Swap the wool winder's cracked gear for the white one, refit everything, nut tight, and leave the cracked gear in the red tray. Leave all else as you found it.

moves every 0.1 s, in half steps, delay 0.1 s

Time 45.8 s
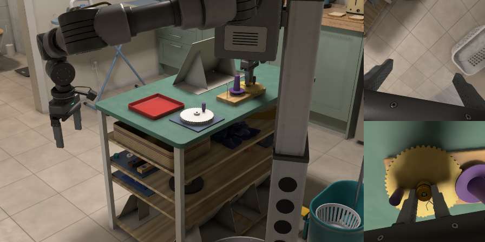C526 R582698763500600500448500415025e581569740 L409657541500600500477500403110e440562496

R500500500500376500500
R500500500500378498500
R502500502500378498500
R502500502500378498500
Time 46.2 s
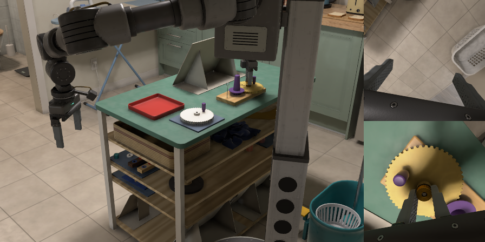C526 R582698763500600500525500403025e581569740 L409657541500600500477500403110e440562496

R500500502500376500500
R500500502500376500500
R500500502500378500500
R500500502500378500500
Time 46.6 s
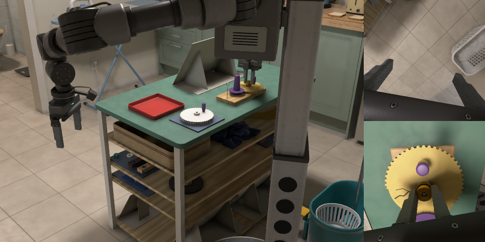C526 R582698762500600500587500451025e580569740 L409657541500600500477500403110e440562496

R500500502500378500500
R500500502500376500500
R500500502500376500500
R500500502500378500500
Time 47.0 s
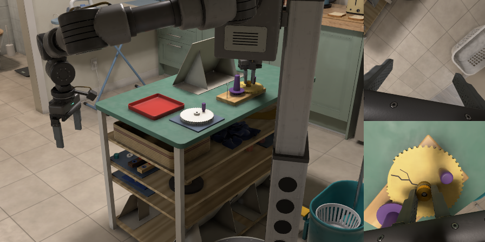C526 R582698762500600500596500529025e580569740 L409657541500600500477500403110e440562496

R498500502500378500500
R498500502500378500500e488500503
R498500502500378500500
R498500502500376500500
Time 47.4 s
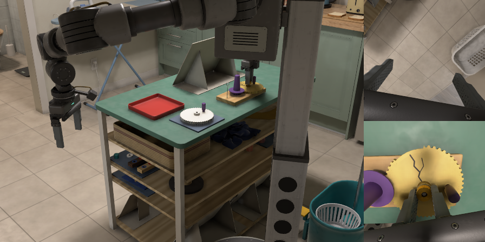C526 R582698763500600500547500588025e579569740 L410657541500600500477500403110e440563496

R498500502500376500500
R498500502500378500500
R498502502500378500500
R498502500500378500500
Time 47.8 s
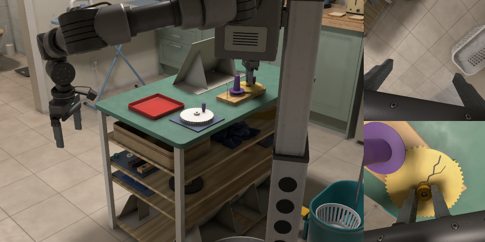C526 R582698763500600500469500595025e578569741 L410657541500600500477500403110e440563496

R498502500500402500500
R498502500500444500500
hold
hold
